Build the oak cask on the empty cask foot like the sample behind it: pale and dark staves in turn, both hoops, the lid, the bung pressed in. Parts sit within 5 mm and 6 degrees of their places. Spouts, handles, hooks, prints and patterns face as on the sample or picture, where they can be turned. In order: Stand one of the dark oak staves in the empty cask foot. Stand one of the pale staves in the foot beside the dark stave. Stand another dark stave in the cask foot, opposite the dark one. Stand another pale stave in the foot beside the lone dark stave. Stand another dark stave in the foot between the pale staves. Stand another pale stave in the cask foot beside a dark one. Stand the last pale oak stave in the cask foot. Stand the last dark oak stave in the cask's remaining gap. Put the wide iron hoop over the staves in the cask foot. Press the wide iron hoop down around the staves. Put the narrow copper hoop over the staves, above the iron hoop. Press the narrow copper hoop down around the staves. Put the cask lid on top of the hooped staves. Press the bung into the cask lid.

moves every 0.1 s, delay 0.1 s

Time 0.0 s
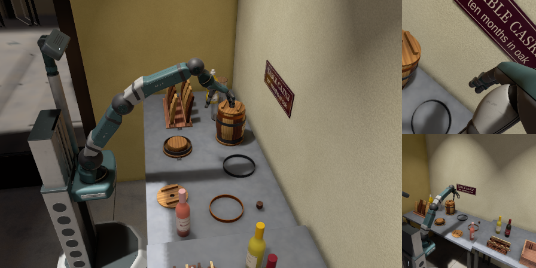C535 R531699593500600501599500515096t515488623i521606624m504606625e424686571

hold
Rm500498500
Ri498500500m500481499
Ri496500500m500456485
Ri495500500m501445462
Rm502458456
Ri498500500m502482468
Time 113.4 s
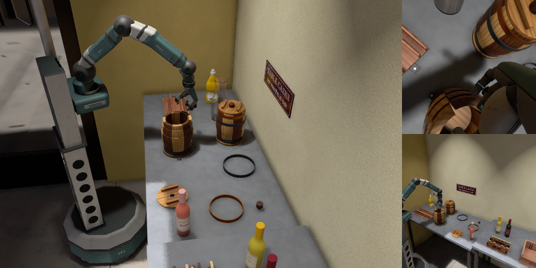C535 R486731639440580492579560511037t515511612i515582613m506544574e421624645

R495505494
R494501493
R495500494
R497499497
R500500499
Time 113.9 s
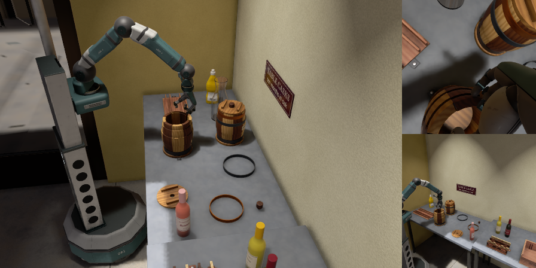C535 R484735637440580491579560512037t515511612i515582613m506544574e421625644

R506500500
R513500499
R515500494
R513501488
R512500482
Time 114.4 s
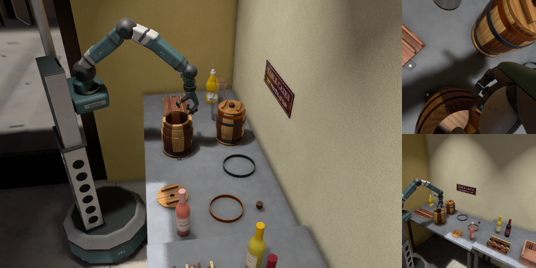C535 R488734636440580491579560512037t515511612i515582613m506544574e423627643

R509500481
R504500485
R498500490
R494499494
R493499496
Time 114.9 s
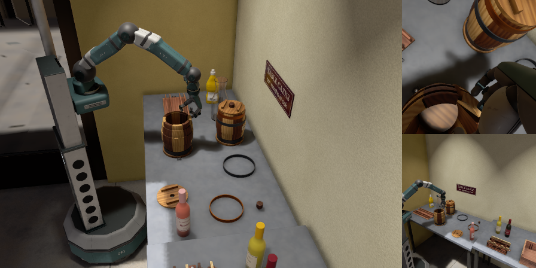C535 R491735628440580491579560512037t515511612i515582613m506544574e425630639

R495500498
R498499499
R500495500
R500490500
R501485501
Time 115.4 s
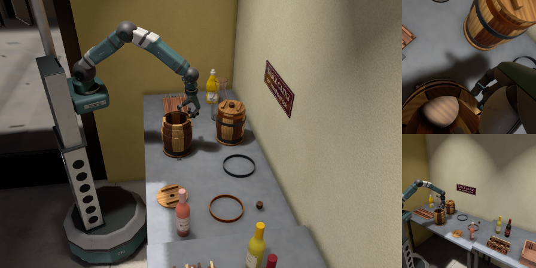C535 R489734626440580491579560512037t515511612i515582613m506544574e424629639

R501482501
R502477500
R502473500
R501476500
R500482501
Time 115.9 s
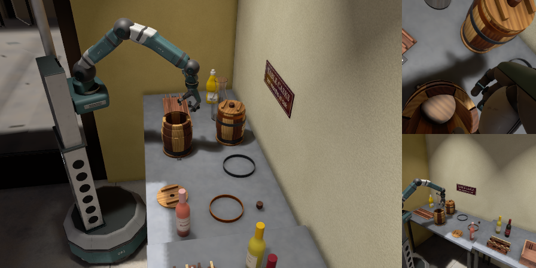C535 R490723627441580491579560512037t515511612i515582613m506544574e421625640

R501490500
hold
R500500500
hold
hold
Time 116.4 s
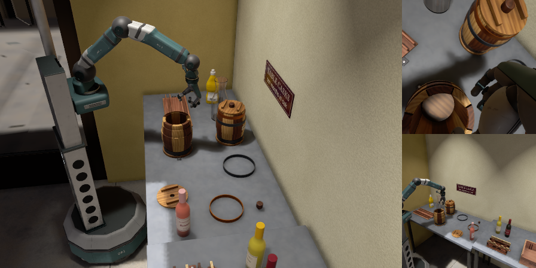C535 R490718627440580491579560512037t515511612i515582613m506544574e419624640

hold
Rt500498503i500503504m500500504
Rt501492509i502511510m499502521
Rt500484511i503518510m498522542
Rt500482508i507518506m500555545
Rt500487503i506508503m501554529
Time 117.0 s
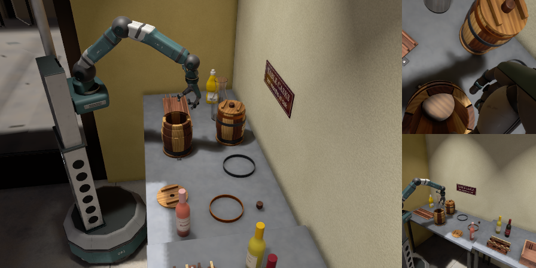C535 R490718627440580491579560512053t516503621i517595623m505546597e419624640

Rt500492500i505501501m502536510
Ri503501500m501518500
hold
R501500499500500499500t499508502i501497500m500496499
R505500496499501495500t499515501i500488500m500490499
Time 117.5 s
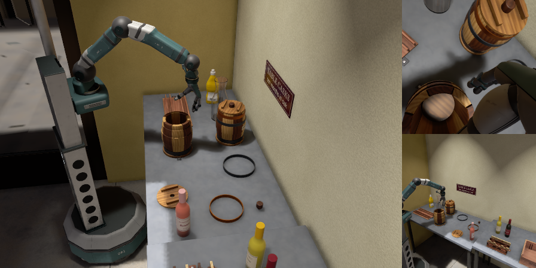C535 R490718627440580491579560512096t516488623i524604625m506604626e419624640

R511502492498503490500t500514501i500487500m500489499
R518510486498506488500i500490500m500489500
R525519481498508488500i500488500m500488500
R532527477498510488500i500488500m500488500
R536531474498511487500t499502498i500489500m500488500
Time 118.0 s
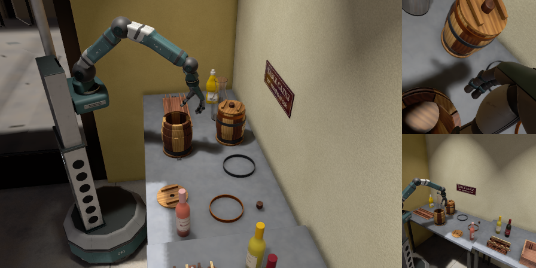C535 R498723622453588493588548504068t516505626i524587626m506588625e420625638

R537533473498511486500t500509499i500488500m500488500
R537533472498511486500t500511500i500488500m500488500
R538534473499510486500t500512500i500489500m500489500
R538534472499510486500t500512500i500494500m500495500
R537535473499510487500t500511500i500497500m500496500
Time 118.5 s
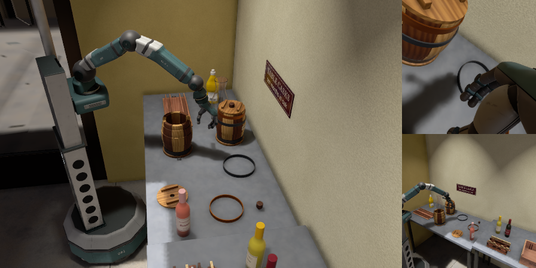C535 R518740608473596498595526485039t515515624i524568626m506569625e430639632

R536534473499509487500t500507500m500499500
R533531476499508488500t500501499i500497499m500496499
R528526479500507490500t500503500i500499500m500499500
R522520485500505492500i500499500m500499500
R515514489500503494500t500507499i499498499m500498499
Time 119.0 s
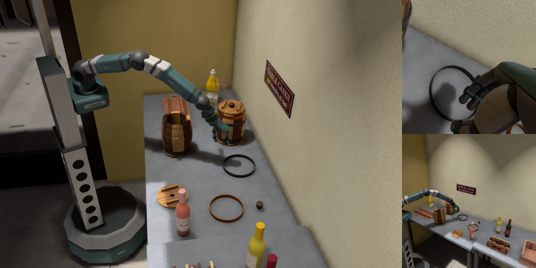C535 R537756596493600501595507470025t515524624i524564625m506565625e438660625

R508507494500502496500t500501500i500501500m501500500
Rt500501500m500501500
R501500499
hold
R500500500
